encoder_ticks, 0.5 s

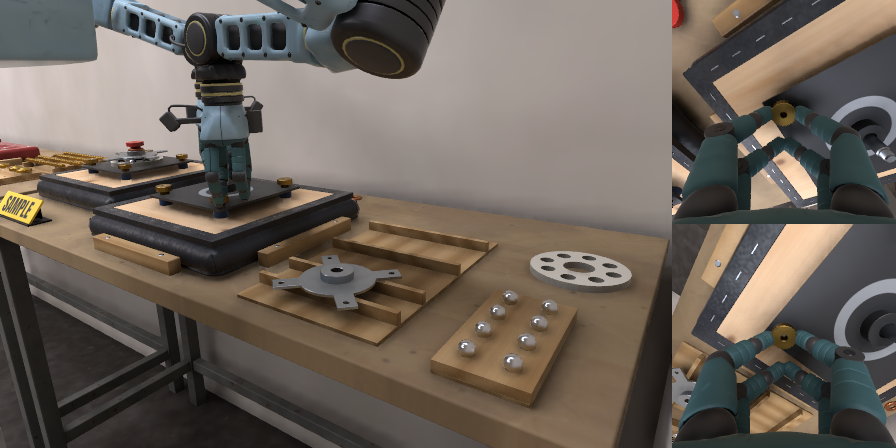R joints 54 45 -84 134 58 -93 46, 291 -112 84, 0 0 -100, 76 65 0, 17, tips 19 -16 130, 19 17 131, -19 5 126, -19 -5 126. L joints 87 26 -109 104 -98 71 -39, 407 54 85, 0 0 -100, -48 -88 0, 18, tips 19 16 131, 19 -18 131, -19 -5 128, -19 5 127. Torso joints 741. Base. Camera -182 -669 255, 76 58 -30, 60 -80 -3
2661,2566,1093,3571,2705,990,2568,17,19,-16,130,19,17,131,-19,5,126,-19,-5,126,3041,2344,810,3235,937,2861,1607,18,19,16,131,19,-18,131,-19,-5,128,-19,5,127,741,0,0,2048

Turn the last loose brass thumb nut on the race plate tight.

2589,2568,1146,3598,2672,953,2951,3,19,8,118,17,-21,108,-19,-17,111,-19,17,112,3056,2356,795,3231,944,2850,1195,3,18,-12,116,18,23,107,-19,21,109,-19,-20,109,741,0,0,2048
